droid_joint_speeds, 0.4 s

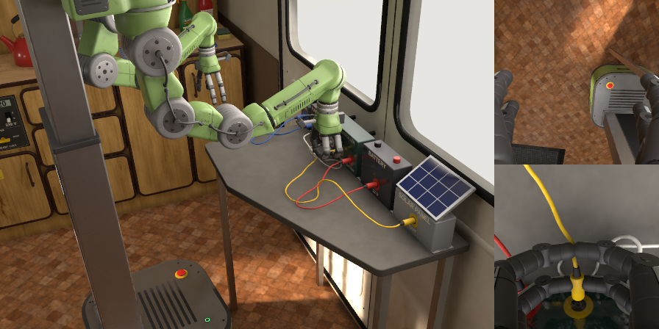R joints 1 6 45 59 121 147 40, 546 -205 36, -3 0 -100, 16 99 0, 0, tips 18 -7 131, 18 4 131, -18 12 128, -18 -11 129. L joints 24 -32 86 57 58 -145 124, 416 345 73, 0 0 -100, 0 -100 0, 126, tips 18 74 147, 18 -74 147, -18 -74 147, -18 74 147. Torso joints 632. Base. Camera -199 -1297 802, 35 78 -51, 90 -44 -6

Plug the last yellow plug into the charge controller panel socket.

[0.01, 0.18, -0.13, -0.09, 0.07, -0.09, 0.06, 1.00, 0.000, 0.000, 0.000, 0.000, 0.000, 0.000, 0.000, 0.000, 0.000, 0.000, 0.000, 0.000, 0.00, 0.01, -0.01, -0.01, 0.00, 0.00, 0.00, 0.00, 0.000, 0.000, 0.000, 0.000, 0.000, 0.000, 0.000, 0.000, 0.000, 0.000, 0.000, 0.000, 0.000, 0.000, 0.000, 0.000]
